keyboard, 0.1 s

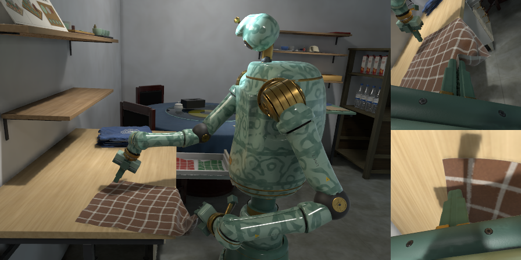R -318 566 1206, -48 88 -2, 88 48 2, 0. L 39 531 892, -40 28 87, 62 79 3, 2. Base. Camera 1397, 1 26 97, 100 -5 0

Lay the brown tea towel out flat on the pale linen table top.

R> a1 f4 w1 L> x2
